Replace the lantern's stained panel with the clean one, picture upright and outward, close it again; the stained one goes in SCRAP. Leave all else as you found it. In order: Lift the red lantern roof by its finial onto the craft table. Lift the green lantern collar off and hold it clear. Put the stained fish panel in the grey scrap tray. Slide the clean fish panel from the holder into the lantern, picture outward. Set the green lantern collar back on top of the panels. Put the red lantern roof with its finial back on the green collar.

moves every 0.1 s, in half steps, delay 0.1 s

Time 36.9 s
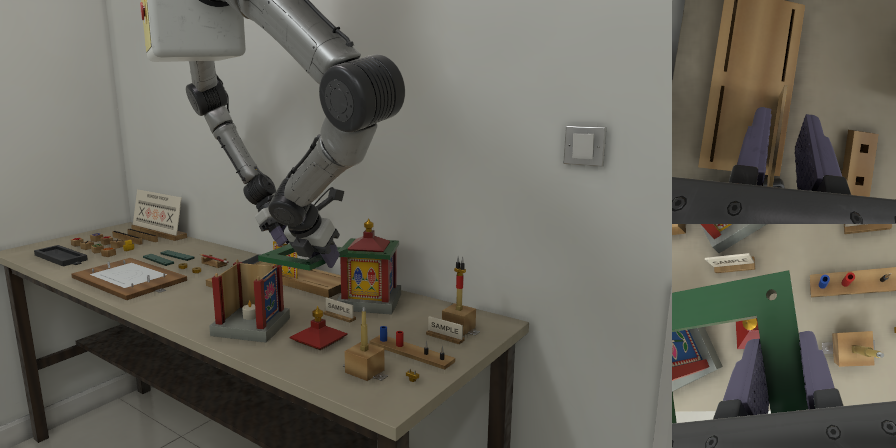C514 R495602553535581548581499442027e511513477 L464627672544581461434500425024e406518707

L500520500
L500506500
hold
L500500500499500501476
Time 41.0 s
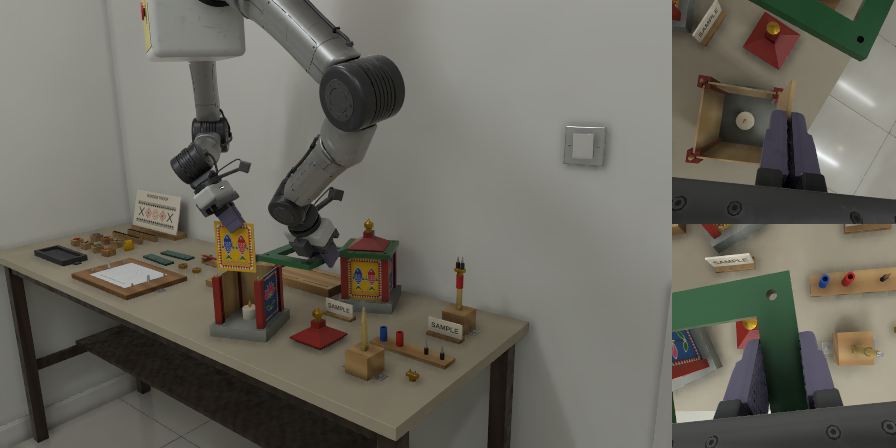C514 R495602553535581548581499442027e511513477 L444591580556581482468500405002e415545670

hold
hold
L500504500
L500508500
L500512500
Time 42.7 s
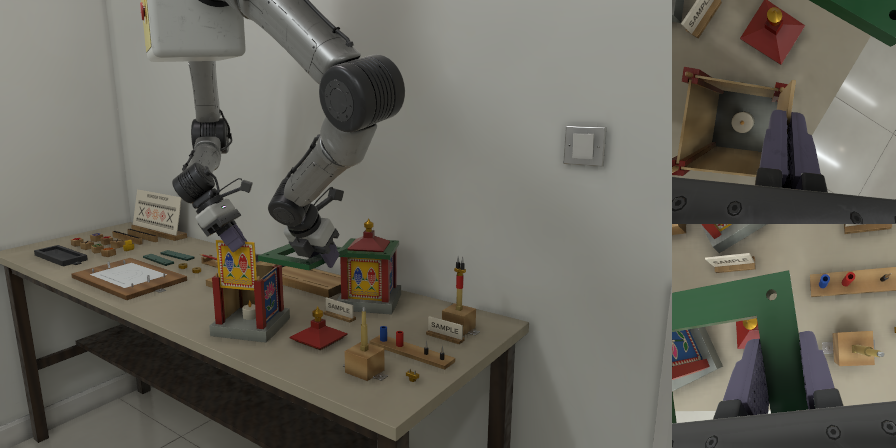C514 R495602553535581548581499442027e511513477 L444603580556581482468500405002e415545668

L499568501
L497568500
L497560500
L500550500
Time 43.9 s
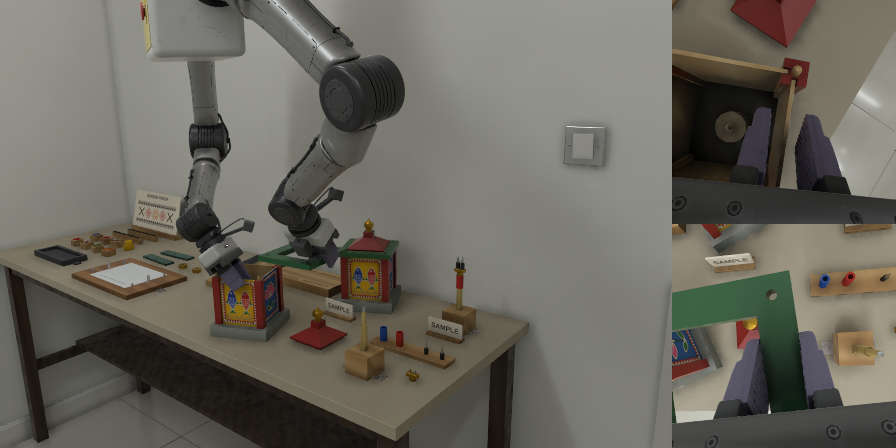C514 R495602553535581548581499442027e511513477 L444625580556581482469500405024e415548660

hold
L500488500
L499476501
L499466501
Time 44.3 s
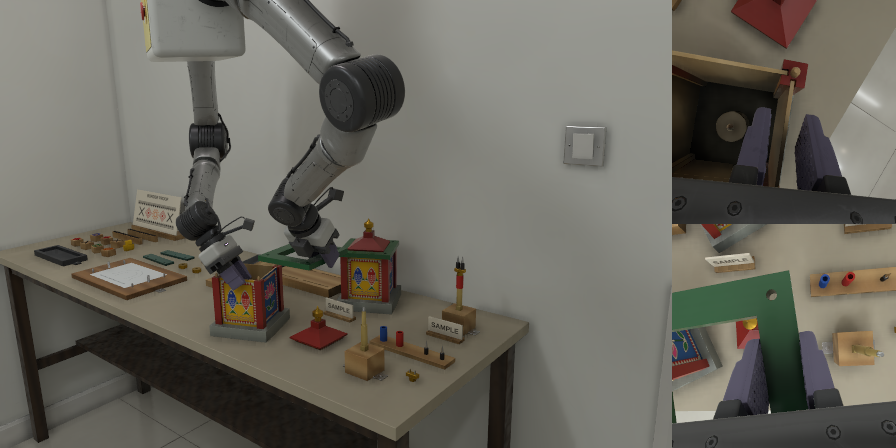C514 R495602553535581548581499442027e511513477 L444624580556581482469500405024e415548660

L500458500500502500500e508494520
L499438499500508500500
L496418498500516500500
L484404501500524500500
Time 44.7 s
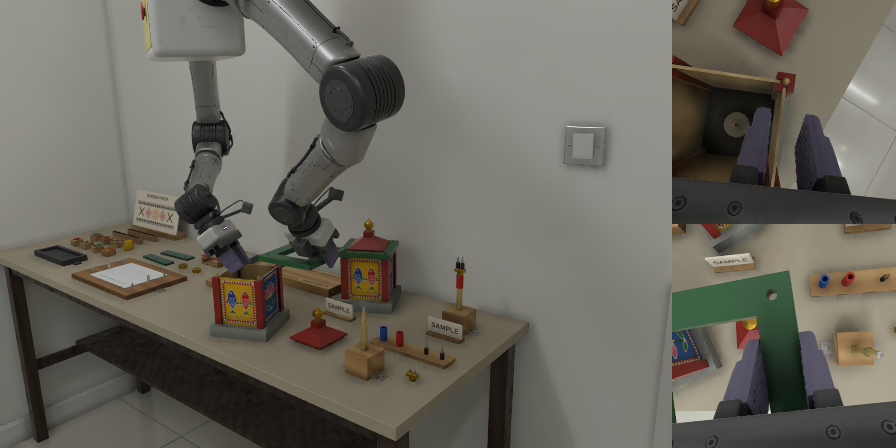C514 R495602553535581548581499442027e511513477 L444612580555581480465500406024e416546665

R497500503 L472400502500532500500
R482498519500496500500 L452408507500536500500
R466496540500492500500 L432426512499538499500
R448498559500486500500e507532551 L409454517500538500500
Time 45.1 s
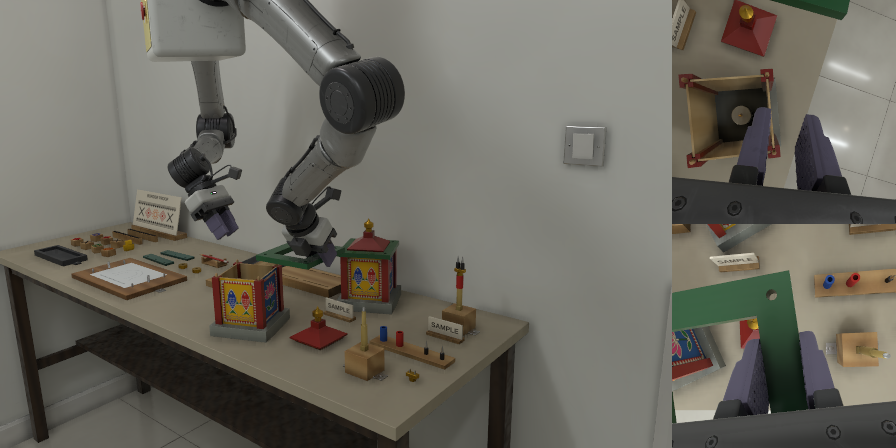C514 R493602555534581548582499443027e511514478 L436592581549581467444500417024e417542676

R437502570500482503500 L397480519500538500500
R432504577500480503500 L396496518500534500500e479482530
R428506578501480501500 L403504516500530500500
R429508580500480500500 L425502513500520500500e465486519
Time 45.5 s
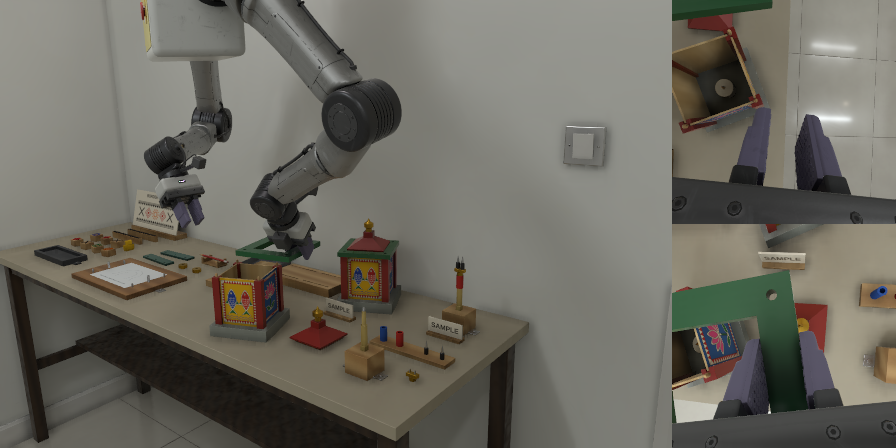C514 R479603571527581552589500455027e512522491 L415588585539581456424500435024e413538684

R429510577500482500500 L447496511500510500500e453486517
R437512573501484501500 L471494507e466490510
R443514562501488501500 L490498501e487496504
R459514547500492500500
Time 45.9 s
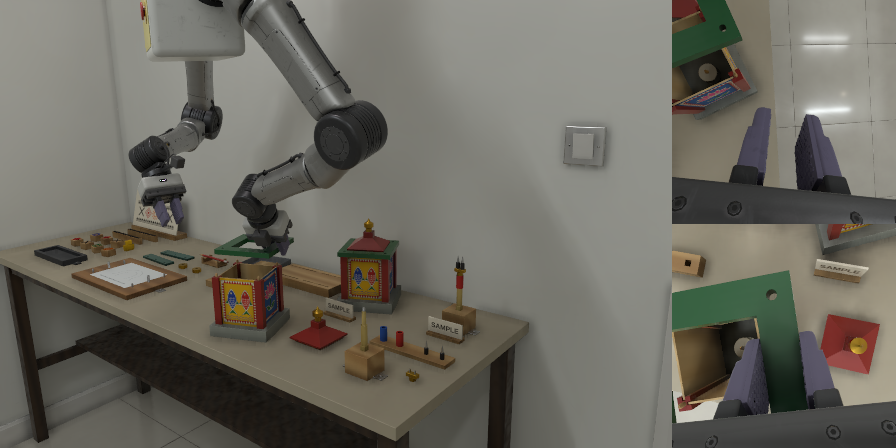C514 R465605587520581556594500466027e508531507 L405587587535581453420500440024e406535687

R472516532
R485520514
R497520503
R501512499
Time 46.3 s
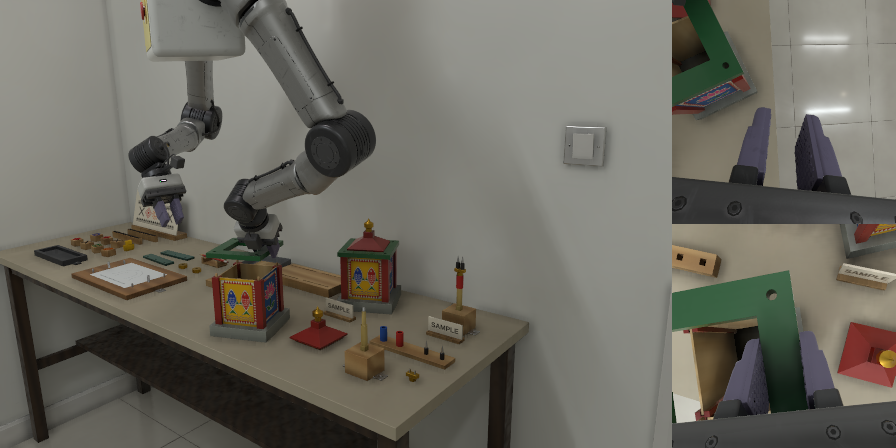C514 R459609593519581556595500469027e503536515 L405587587535581453420500440024e405535687

hold
hold
hold
R500516500
R500534500
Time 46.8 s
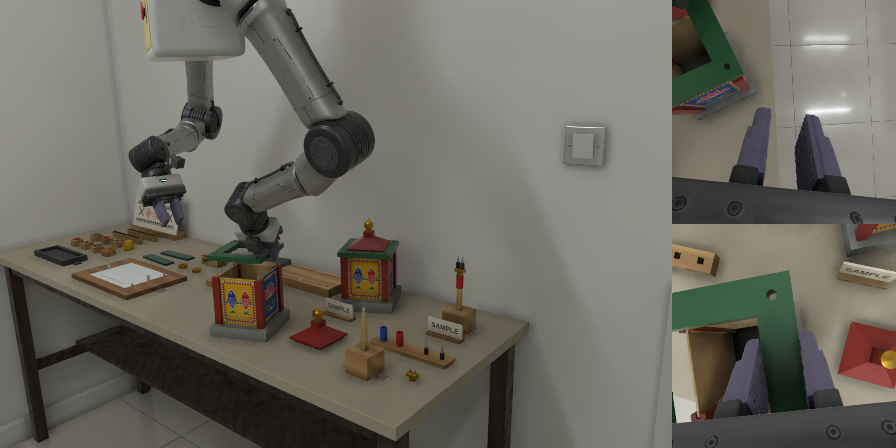C514 R460610593519581556595500469027e503536515 L405587587536581453420500440024e405535687

R499538499 L500500500
R500532500
R501524499
R500518500
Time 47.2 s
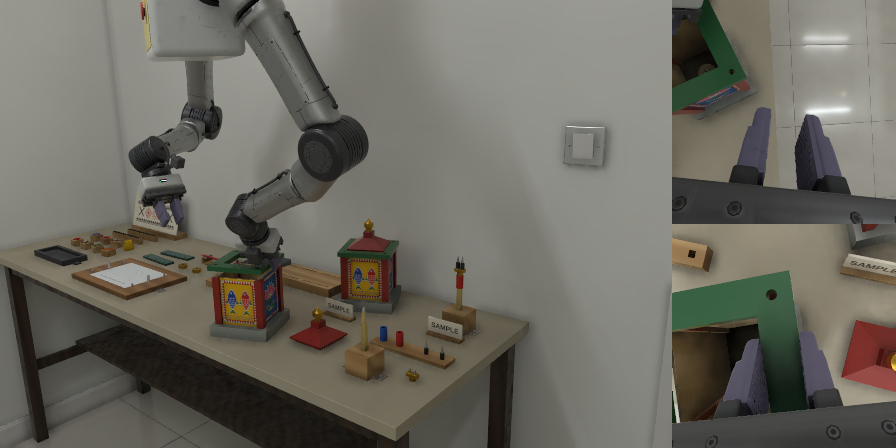C514 R460618593519581556595500469027e500538517 L405587587535581453420500440024e405535687

R500514500
R500514500
hold
hold
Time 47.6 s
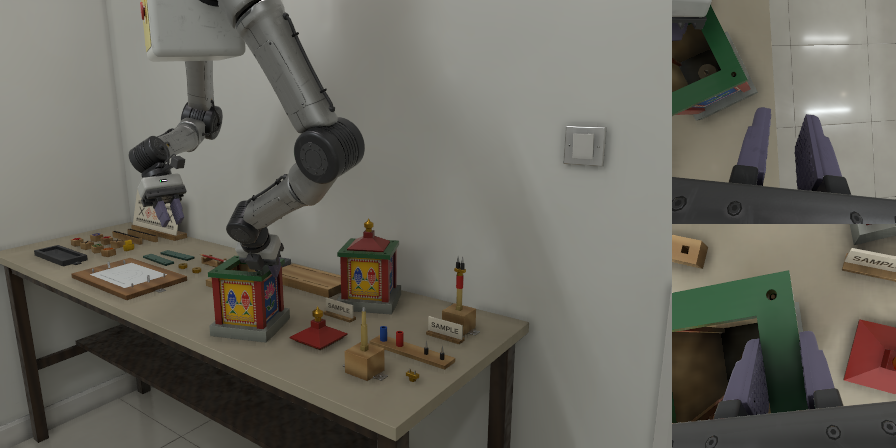C514 R460621593519581556595500469027e498539517 L405587587536581453420500440024e405535687

hold
hold
R500500500500500500521
hold
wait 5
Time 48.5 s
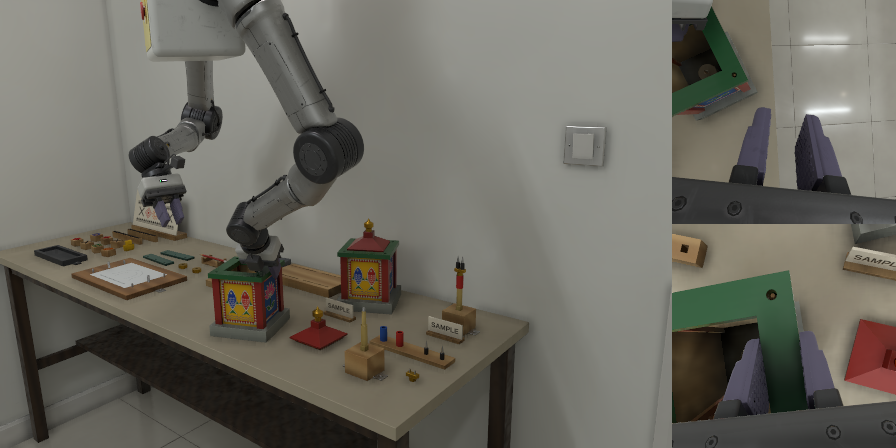C514 R459622593519581556595500469027e498539517 L405587587536581453420500440024e405535687

hold
hold
hold
R500498500
R500488500
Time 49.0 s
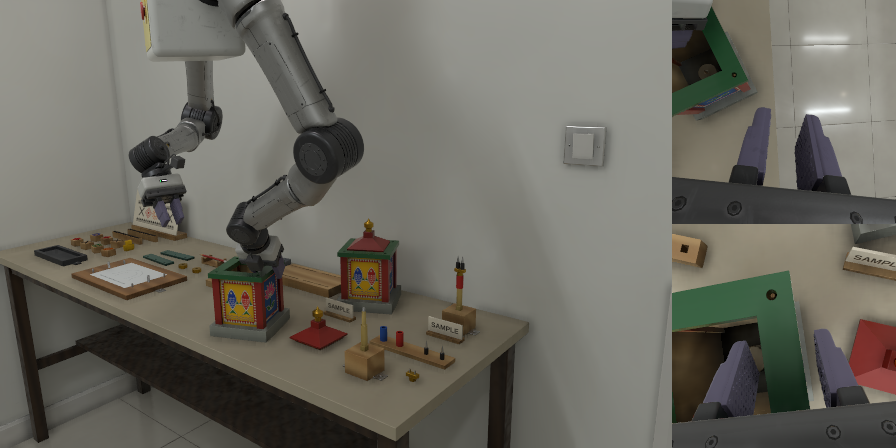C514 R460622593519581556595500469048e498539517 L405587587536581453420500440024e405535687

R500476500
R500466500
R501458499
R510450493500508500500e522486485
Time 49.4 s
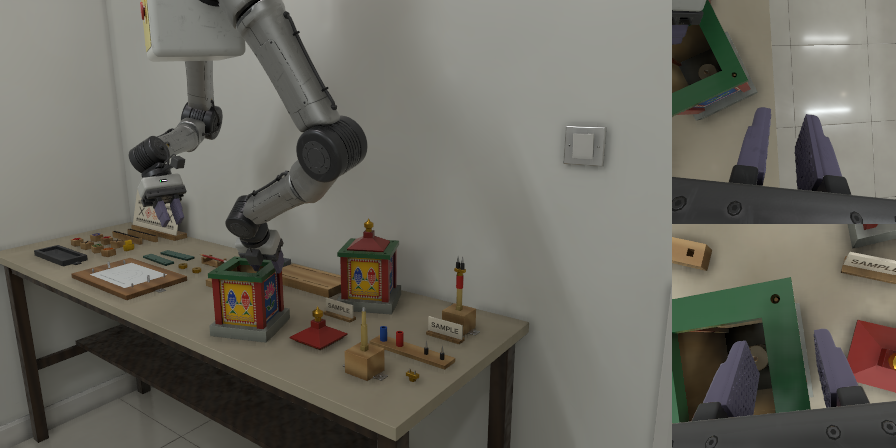C514 R459617593519581556595500469048e500538516 L405587587536581453420500440024e405535687

R524448488500518500500e519486477
R547466478501526499500e513486464
R565494464501530499500e510486455
R579526456501530501500
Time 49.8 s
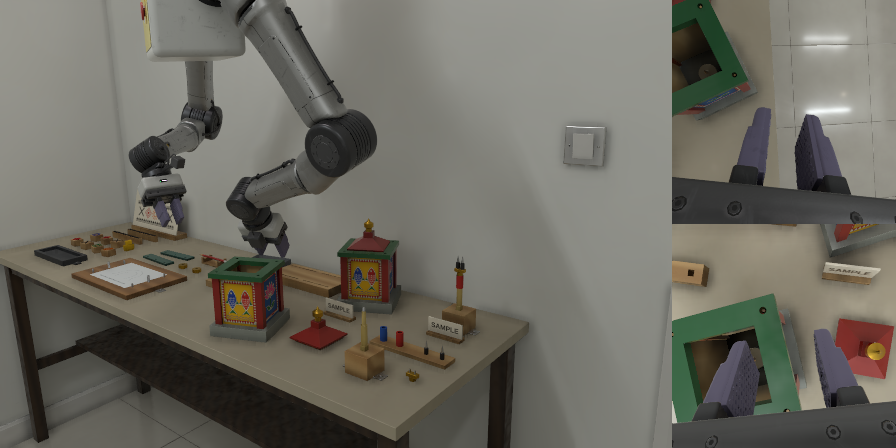C514 R465607590525581554591500458048e504535511 L405587587536581453420500440024e405535687

R585548453500528500500
R581562455501524499500
R569568460501520499500
R555566468500514500500
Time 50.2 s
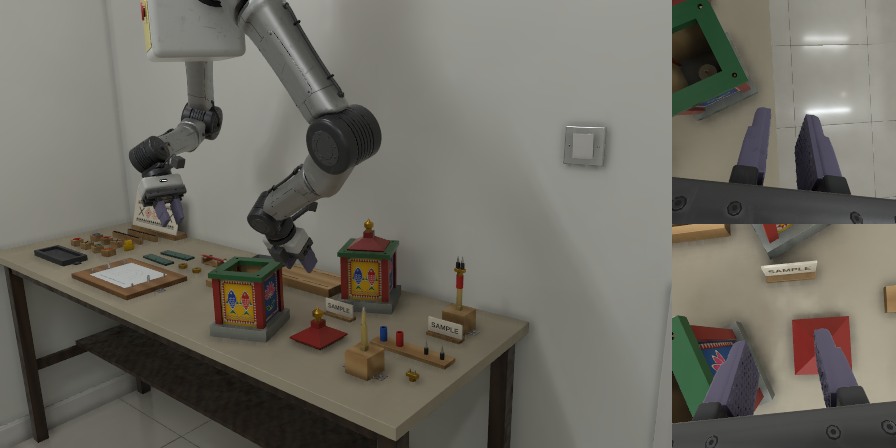C514 R482616580536580548580500440048e504533503 L405587587536581453420500440024e405535687

R537556482500508500500
R516542491
R503526497
R500512500
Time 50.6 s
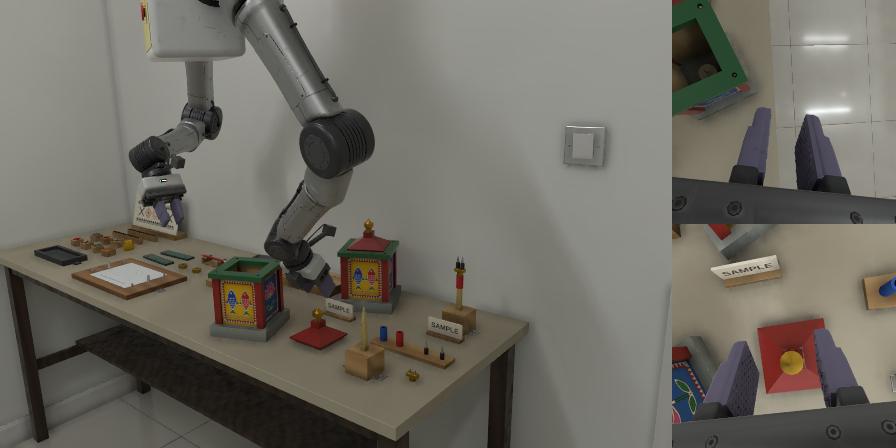C514 R491628575539580546576500435048e501535503 L405587587536581453420500440024e405535687

hold
hold
hold
R500524500
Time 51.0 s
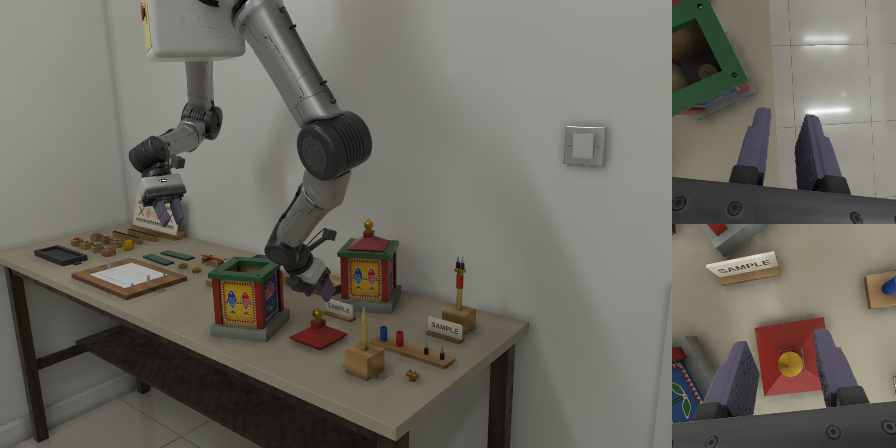C514 R491630575539580546576500435048e500535504 L405587587536581453420500440024e405535687

R500548500500502500500
R497558500
R497554500e473520533
R500546500
